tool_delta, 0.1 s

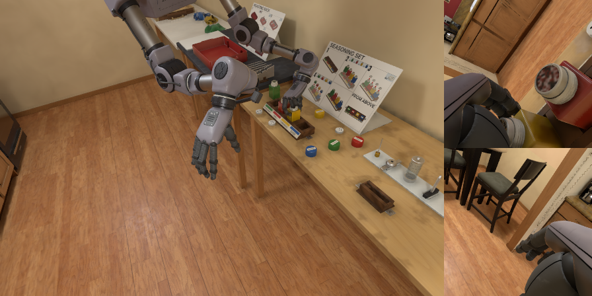R -56 485 519, 8 99 -11, -63 -3 -78, 96, tips 15 -12 123, 26 105 124, 5 106 125, -16 106 122, -40 102 103. L 247 735 1083, 12 96 -27, 92 0 39, 43, tips 15 -17 124, 23 -75 125, 5 -75 125, -12 -43 56, -28 -40 50. Base. Camera 809, -8 64 76, 99 13 0

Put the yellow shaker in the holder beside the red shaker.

R500500500 L500500500500500500499t500500500i500499500m500500500r500500500l500501501
